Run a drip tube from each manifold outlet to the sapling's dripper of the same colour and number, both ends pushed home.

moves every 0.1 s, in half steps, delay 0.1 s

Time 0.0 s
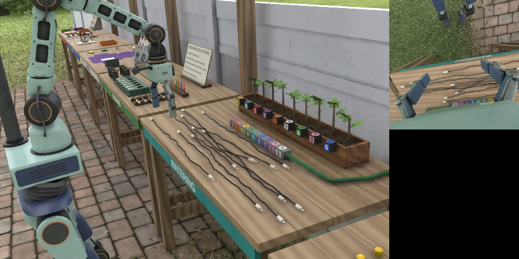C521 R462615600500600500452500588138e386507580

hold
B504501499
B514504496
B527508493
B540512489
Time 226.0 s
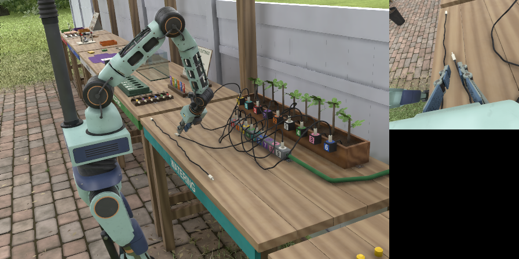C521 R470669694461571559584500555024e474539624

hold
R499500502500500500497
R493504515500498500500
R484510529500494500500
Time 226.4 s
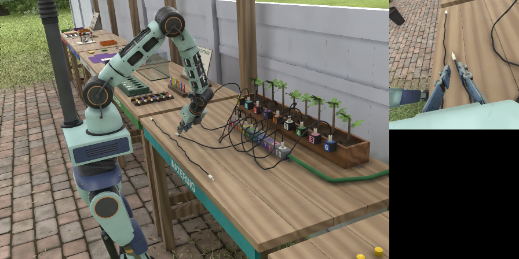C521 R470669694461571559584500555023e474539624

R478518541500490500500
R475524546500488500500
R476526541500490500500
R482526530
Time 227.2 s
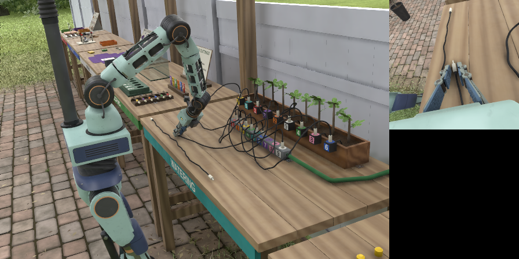C521 R463677706456571555578500562021e478548634

R500504500498500499490
R500504500500500500490
R501504498500500500490
R499504497500500500488
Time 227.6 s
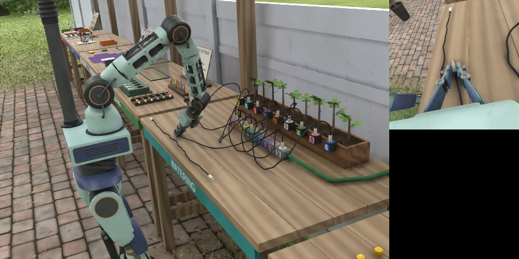C521 R464677706456571556578500562012e478548634

hold
hold
hold
hold
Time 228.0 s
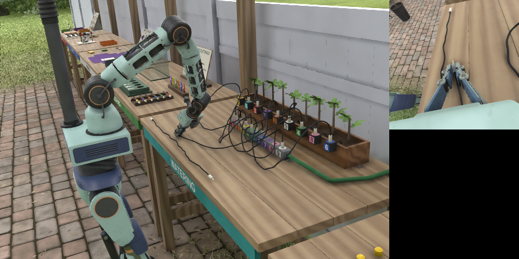C521 R464677706456570556578499562011e478548633

hold
hold
R504490495497496495500
R509476490495492488500
R513462485494488479500
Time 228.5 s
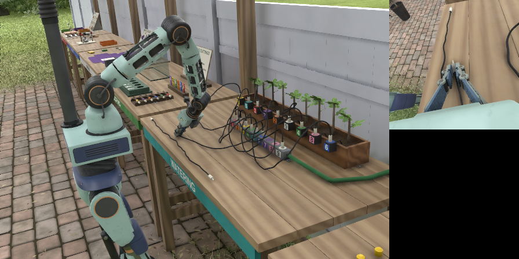C521 R464677705457571555578499563010e477547633

R517454480492484472500
R519450473491480470500
R526448466491480470500
R527450460493480470500
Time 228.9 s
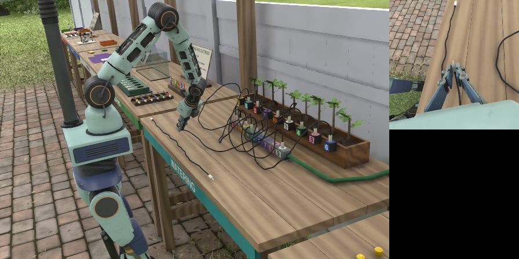C521 R468667701466582547569488572010e465533635

R533452456493480470500
R539452450491482470500
R544454447491482470500
R550456443491480470500
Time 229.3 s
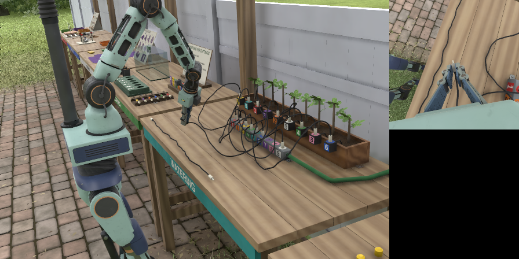C521 R475656692479590538554478581010e452521632

R552458441491480470500
R558462439491480470500
R564464439491482470500
R568468438493482470500
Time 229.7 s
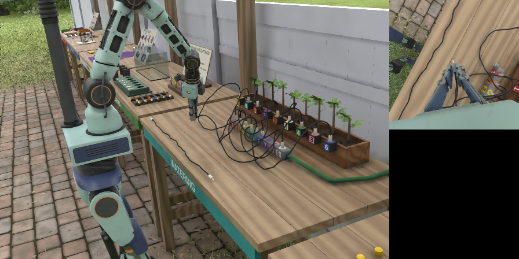C521 R484648681494595531538473589010e441514627

R573474437491480470500
R575480436491480470500
R578482439491482470500
R582488440493482468500
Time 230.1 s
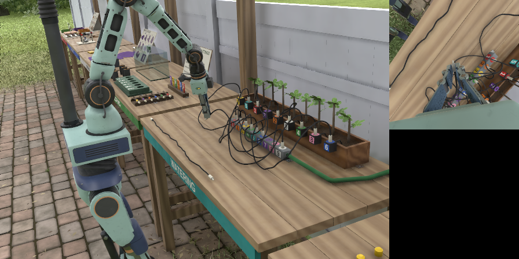C521 R502641665513596525515473595010e436511622

R585494443493482468500
R589500445491482468500
R588504448491482468500
R589510453491482468500
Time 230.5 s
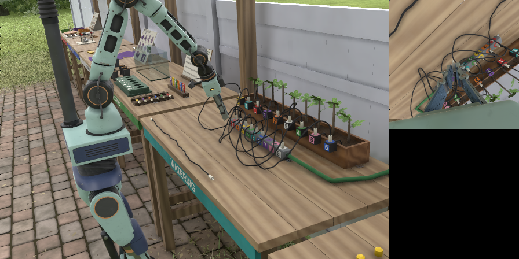C521 R520639652532592523496477597010e440512617

R587516459493482468500
R588522463493480468500
R584528468493480468500
R579534477493482468500
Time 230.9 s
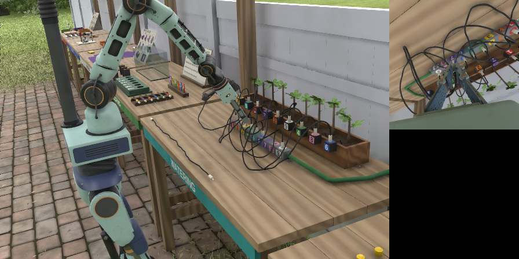C521 R539643643549584524477486596010e451518606

R574540484493482468500
R572548492496484473500
R568554499498488480500
R553548506
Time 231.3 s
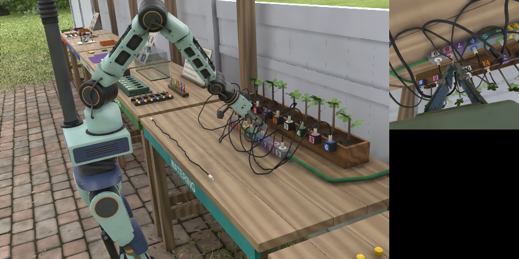C521 R556651639563573527463497593010e465531592

R534538511499498496500
R515520507
hold
hold
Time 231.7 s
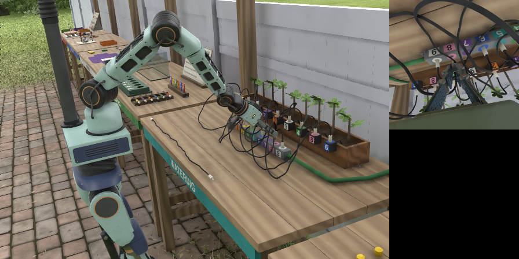C521 R564659640565570528460500592010e473541590

R499500502
hold
hold
hold
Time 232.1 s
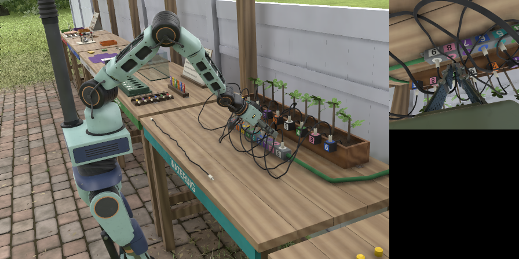C521 R564659640565570528460500592010e473541590

R500510500499500502500
R500520500
R500522500
R498518499
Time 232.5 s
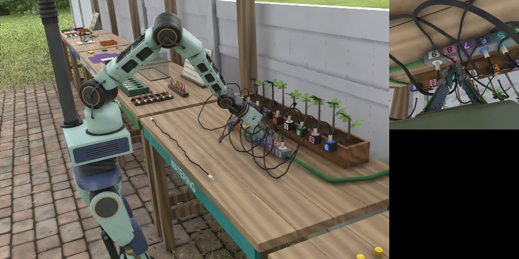C521 R564661640565571528460500592010e474542590

R498514499499500502500
R498516499
R496522501501500504500
R494526500500500506500
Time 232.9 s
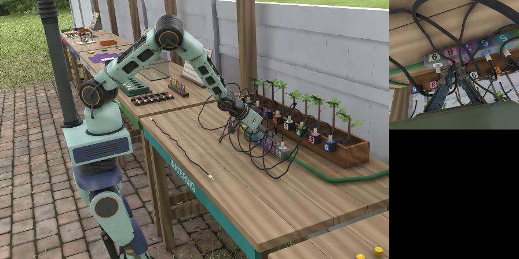C521 R565664640565570528460500592010e476544590

R491530501499500508500
R489534501499500510500
R489540501498500512500
R489546501498500514500
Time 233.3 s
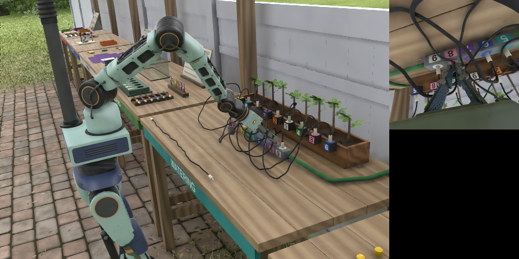C521 R565665640565571528461499592010e476545590

R487552502497500516500
R485556501
R485552501
R487546502
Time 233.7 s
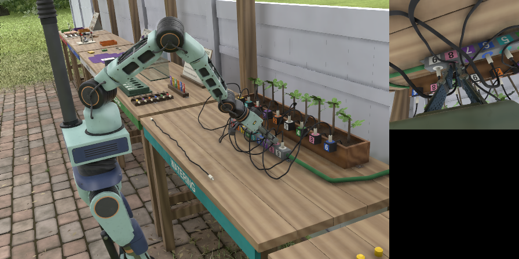C521 R565666640564571528461499592010e477546591

R493526502499498508500
R497506501500498500500
R499500502
hold
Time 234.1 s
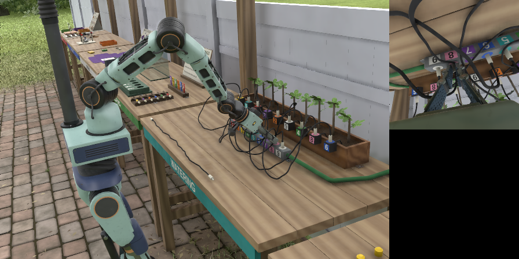C521 R565666639565570528461499592010e476546589

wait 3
R499500504
hold
hold
R499500504501500498514
hold
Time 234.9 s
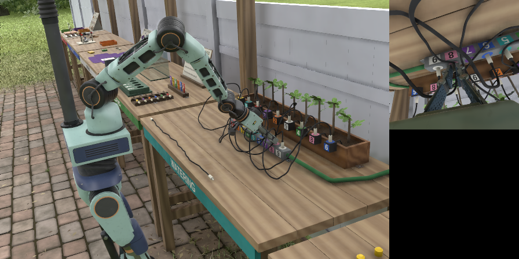C521 R565666640565571528461500592010e476545590

hold
hold
hold
hold
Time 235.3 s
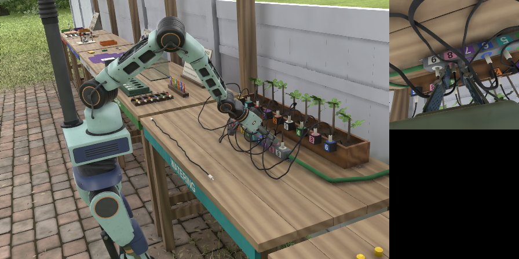C521 R564666640565571528461500592024e477546590

R492492498
R480478491
R463462484497498501500
R450450478495496503500
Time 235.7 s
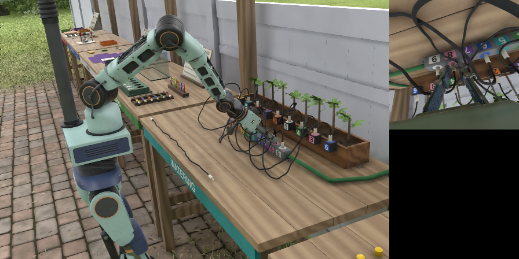C521 R562664639565570528461500592025e475543590

R447446477488490505500
R449452477478484510500
R450460478473480512500
R449464482471478512500
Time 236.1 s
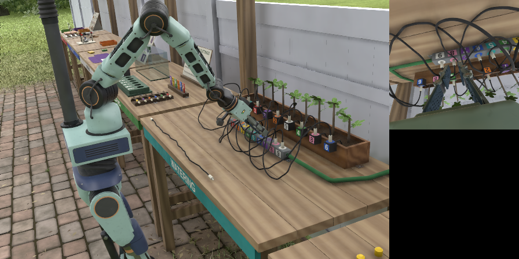C521 R553654635562574527456505590025e463529592

R450468480470478514500
R451472482470478514500
R451476482469476513500
R449478482469476511500
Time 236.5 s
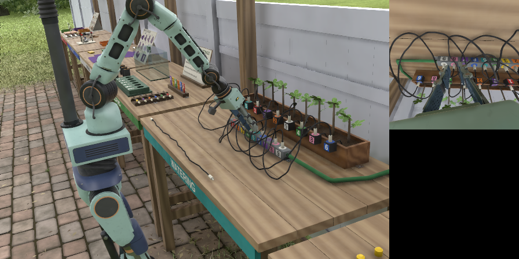C521 R540646630550585518439519577025e452519602

R447482481471478512500
R447486483470478514500
R449490483469478513500
R450494486469478511500
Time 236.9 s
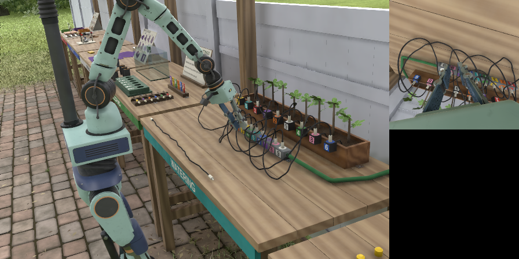C521 R529642626540591506425529560025e443513612

R450496486469478511500
R448500485470478514500
R452504487470478514500
R452510487471478512500
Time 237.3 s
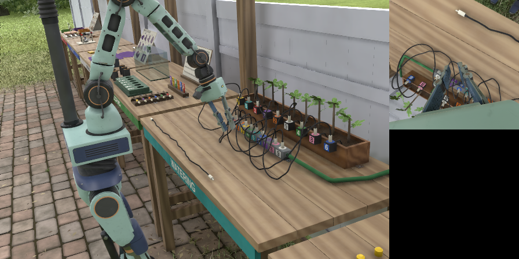C521 R519641624534594493415533542025e436511619

R454512487471480512500
R456514488471480512500
R457518488469478511500
R457522488469478511500
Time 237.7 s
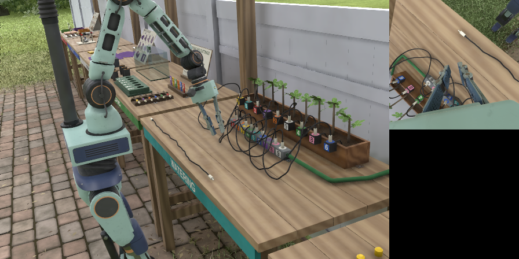C521 R508643621527593476407531517025e435510624

R459524489470478514500
R464526488470478514500
R469532486471478512500
R473536487471478512500
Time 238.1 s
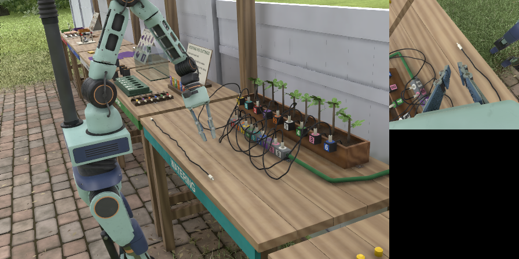C521 R499648618524588459403524494025e437513631

R475538486471478512500
R480542485471478512500
R484546484473478512500
R491548482473480512500
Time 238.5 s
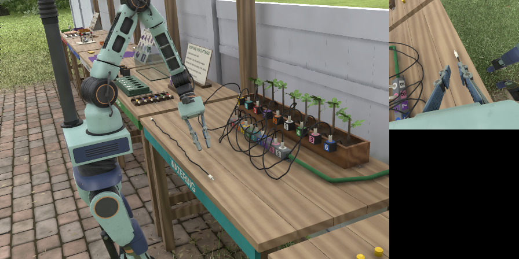C521 R494657615525579445404512474025e444520643

R495546482476482509500
R501542484486490504500
R502528488495496503500
R500512494
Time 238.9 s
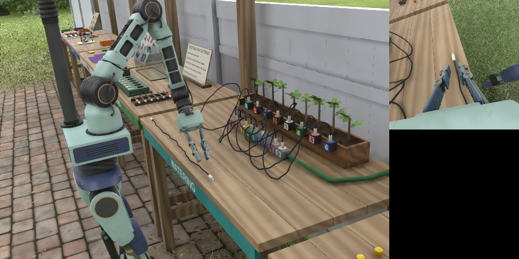C521 R493666611527571435408501461025e451532655

hold
hold
hold
hold
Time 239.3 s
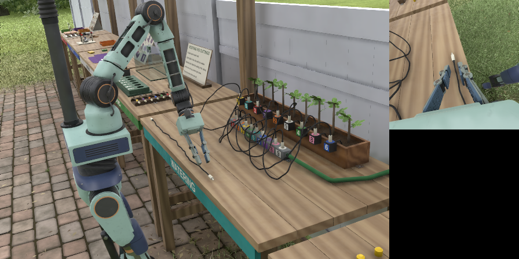C521 R493668610527571435408500461025e452533656

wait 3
R503500499
hold
R500500500
hold
R501502498500500500497
R507506485
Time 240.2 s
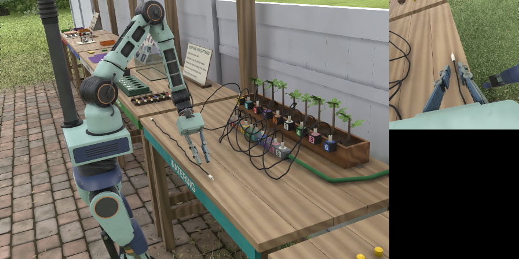C521 R493668610527571435408500461025e453533656

R514510471
R518516457
R522524452500498500500
R518526457
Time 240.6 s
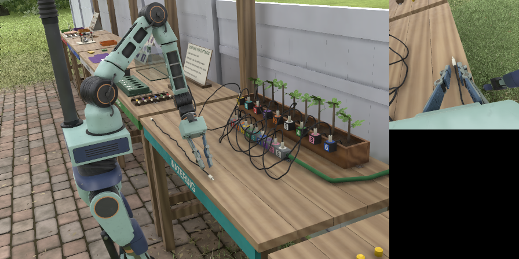C521 R496671603527571435408500461022e456536656

R514526469
R507524483
R502520494
R500510500
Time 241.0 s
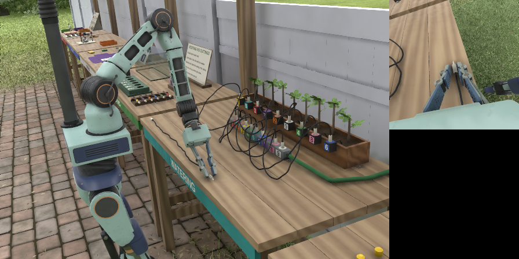C521 R499677597528571435408499460022e461542657

hold
hold
R500504500500500500479
hold
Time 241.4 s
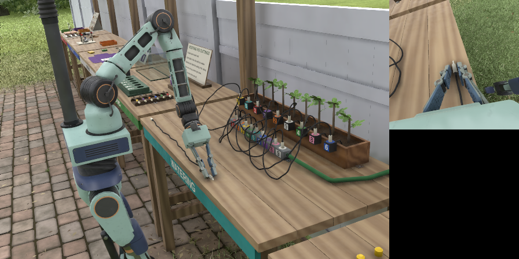C521 R499677597528571435408500460021e461543658

hold
hold
hold
hold
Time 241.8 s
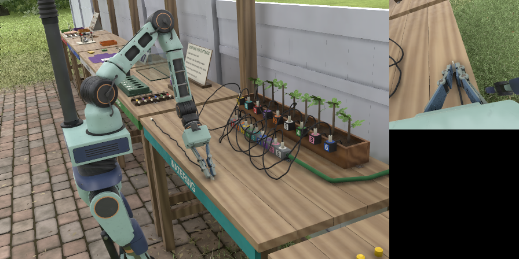C521 R499677597528570435408500460011e461543658

hold
hold
R501490504505506497500
R502476507509510492500
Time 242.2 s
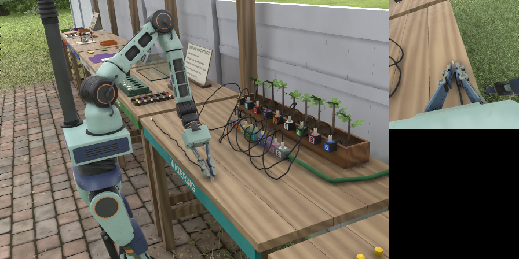C521 R499677597528571435408500461010e461543658

R505462510513516485500
R506454514517522480500
R508450520517524478500
R508448521519524479500
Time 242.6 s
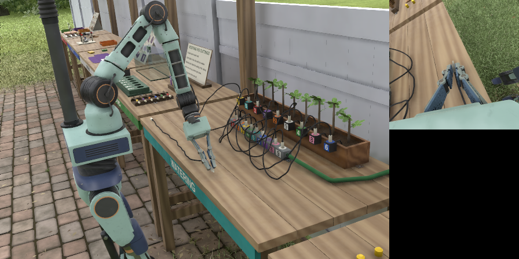C521 R500669600528574439405515474010e456534653

R509448524522522478500
R512450527522522478500
R516452530522520478500
R519456533523518480500
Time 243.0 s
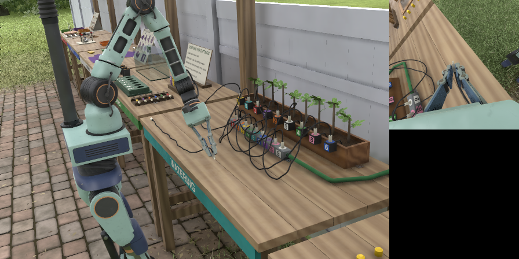C521 R502657606532579447406534494010e447523644

R523458535527518481500
R526460536527518481500
R530464539529516482500
R533468542529516482500
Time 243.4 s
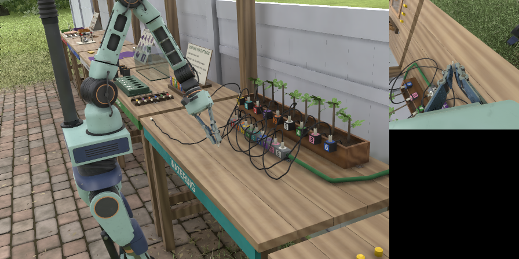C521 R507648613537583458413546515010e438515636

R535472541530516484500
R540476540530514484500
R542482539532514485500
R542486539532514485500
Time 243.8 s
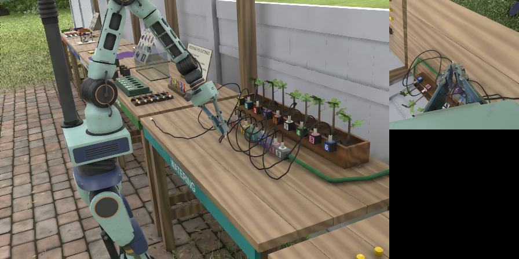C521 R515642622543586473421551535010e434512631

R544490539533514488500
R546492540533514488500
R547498538533514490500
R547502538535514490500
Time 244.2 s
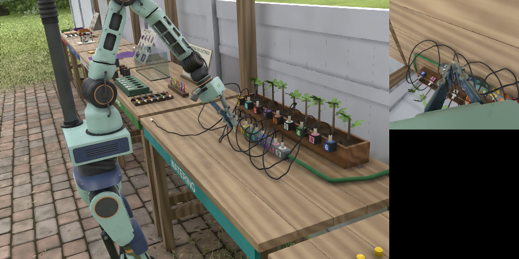C521 R524640630548587487430547553010e435512629

R550506535535514490500
R550508533535514490500
R548514532534516492500
R548518532534516492500
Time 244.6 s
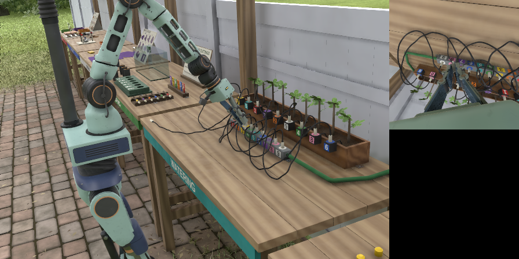C521 R536642638555584505441534573010e442514628

R548522528534516492500
R548524526534514492500
R546528525533516494500
R545532523533516496500
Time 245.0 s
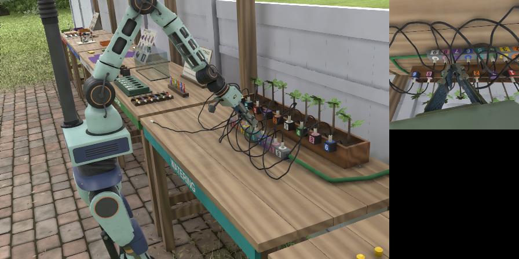C521 R546647645560578519452516586010e452520628

R549540524529514495500
R551548525522510497500
R541544522511504497500
R529534515
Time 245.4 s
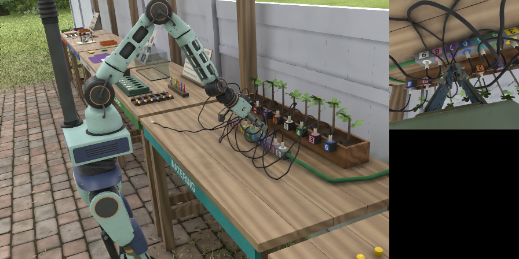C521 R557656650564572528460500592010e464530628

R514516509
R505506504500500500500
hold
hold
